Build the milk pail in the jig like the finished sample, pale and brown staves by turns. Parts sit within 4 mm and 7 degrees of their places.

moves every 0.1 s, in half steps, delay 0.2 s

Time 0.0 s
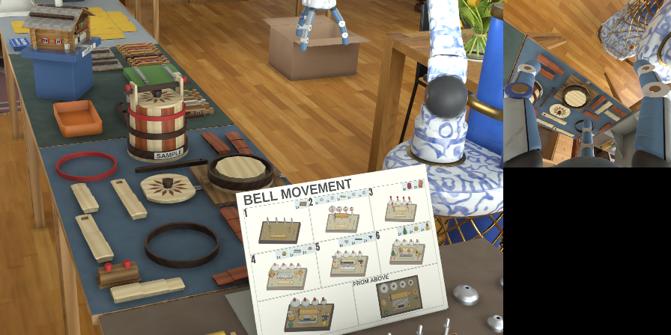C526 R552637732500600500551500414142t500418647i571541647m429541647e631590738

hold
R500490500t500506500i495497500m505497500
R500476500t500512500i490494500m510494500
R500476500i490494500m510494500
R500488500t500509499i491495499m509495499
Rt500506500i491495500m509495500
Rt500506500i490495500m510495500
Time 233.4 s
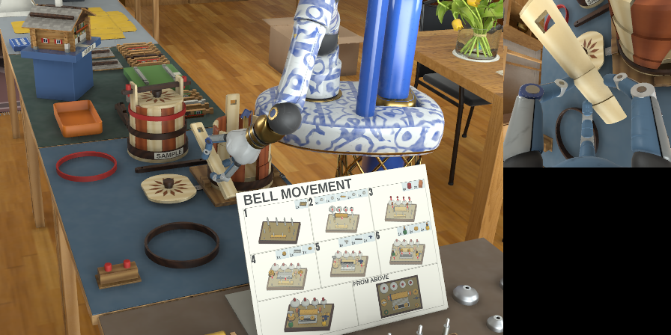C526 R490693643437565542567573488047t500469646i532517647m477514645e545588665

R630514551543494533500
R618518561546494536500
R593520566548496536500
R567522566545498533500e546598478
R540518551535500525500e513580480
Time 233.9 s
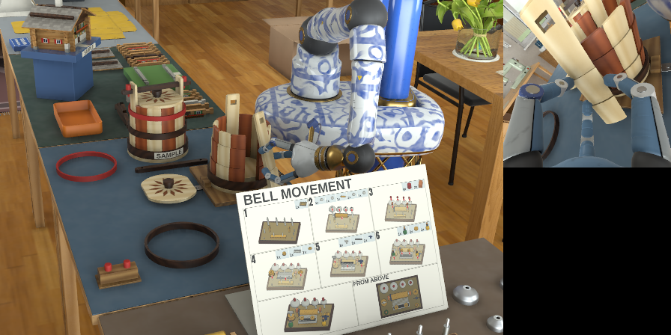C526 R522694656419525553542588522047t500470646i532517647m477514646e571602659

R518514534524502518500e500558485
R505506517513502509500
R500502508
hold
hold
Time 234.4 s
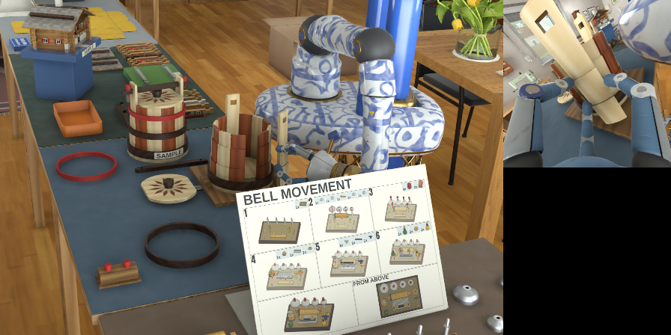C526 R529696665417499555527587542047t500470646i532517647m477514646e577619655

hold
R500502500498498501500
R502504499499494502500e498504499
R504508501497488503500e502506499
R504510501495484506500e502508499
R504512501495486504500e499510498
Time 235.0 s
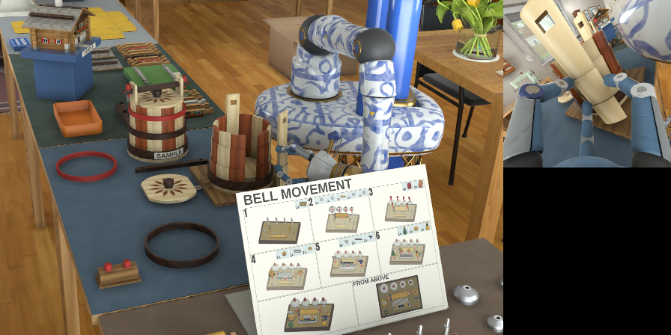C526 R529697665416498554525587542047t500470646i532517647m477514646e577620655

R502512499497492503500e495508497
R500508500498496501500e499508498
R502506499e498504499
hold
hold
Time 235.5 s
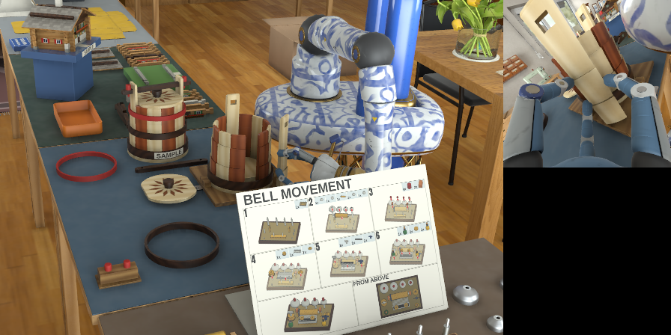C526 R530700665411498546519589541047t500470646i532517647m477514646e577622655

hold
Rt500504499i492493497m502502499
Rt500499500i500500501m501500500
Ri501500500m499501500
Rt500498500i501500500m498501500
Rt500498500i501500499m497502500
Rt500497500i502501499m497502500
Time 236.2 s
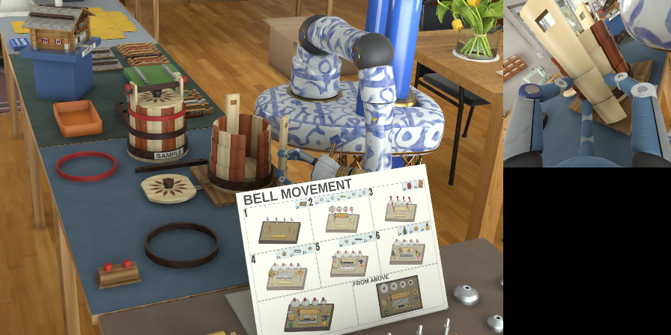C526 R530700665411498546519589541049t500468646i534518648m476514645e577622654

Rt500490500i506505499m490506500
Rt500487501i509507500m486508501
Ri506505500
Rt500494500i502502500
Ri499500500m496502500
